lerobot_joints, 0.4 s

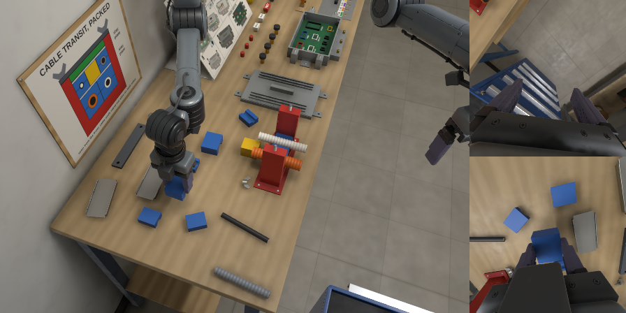R joints 1 1 12 91 35 -90 -10, 412 -375 84, 3 -1 -100, -60 -80 -1, 50. L joints 37 -7 8 72 -31 -111 27, 611 197 277, 0 0 -100, 0 100 0, 94. Torso joints 746. Base. Camera 926 -366 894, -56 15 -81, 27 96 0
{"right_j1.pos": 0.6, "right_j2.pos": 0.5, "right_j3.pos": 12.1, "right_j4.pos": 91.5, "right_j5.pos": 34.8, "right_j6.pos": -90.0, "right_j7.pos": -9.8, "right_grip.pos": 53, "left_j1.pos": 37.1, "left_j2.pos": -7.3, "left_j3.pos": 8.4, "left_j4.pos": 71.8, "left_j5.pos": -31.4, "left_j6.pos": -111.1, "left_j7.pos": 27.3, "left_grip.pos": 100, "t1.pos": 746.2, "forward.pos": 0.0, "left.pos": 0.0, "turn_left.pos": 0.0}

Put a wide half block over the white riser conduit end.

{"right_j1.pos": -7.8, "right_j2.pos": 8.5, "right_j3.pos": -8.7, "right_j4.pos": 110.0, "right_j5.pos": 43.9, "right_j6.pos": -97.6, "right_j7.pos": -0.3, "right_grip.pos": 42, "left_j1.pos": 37.1, "left_j2.pos": -7.3, "left_j3.pos": 8.3, "left_j4.pos": 71.8, "left_j5.pos": -31.4, "left_j6.pos": -111.1, "left_j7.pos": 27.3, "left_grip.pos": 100, "t1.pos": 746.4, "forward.pos": 0.0, "left.pos": 0.0, "turn_left.pos": 0.0}
